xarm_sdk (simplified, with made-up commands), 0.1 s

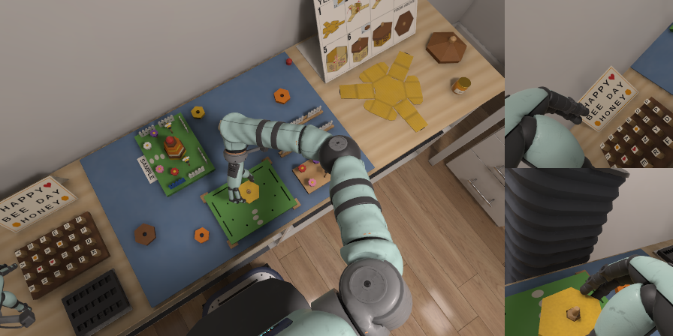R 397 -191 112, -35 -20 -91, -51 86 1, 54, tips 11 4 105, 20 69 106, 5 71 105. L 418 354 320, 0 0 -100, -100 0 0, 81, tips 13 10 103, 18 -89 104, 3 -89 105. Base. Camera 161 -66 1098, 27 -17 -95, -53 -85 0
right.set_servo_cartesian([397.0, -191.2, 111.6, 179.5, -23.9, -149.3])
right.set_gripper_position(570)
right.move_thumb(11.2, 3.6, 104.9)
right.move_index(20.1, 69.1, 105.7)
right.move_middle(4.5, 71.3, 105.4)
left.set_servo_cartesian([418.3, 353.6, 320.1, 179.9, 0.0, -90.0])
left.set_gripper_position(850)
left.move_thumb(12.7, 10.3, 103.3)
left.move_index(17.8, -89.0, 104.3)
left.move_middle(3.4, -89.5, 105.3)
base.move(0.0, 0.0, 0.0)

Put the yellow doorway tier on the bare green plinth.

right.set_servo_cartesian([397.1, -191.0, 78.9, 179.5, -23.8, -149.4])
right.set_gripper_position(412)
right.move_thumb(13.3, 17.2, 104.8)
right.move_index(19.1, 64.8, 105.4)
right.move_middle(5.5, 64.7, 104.2)
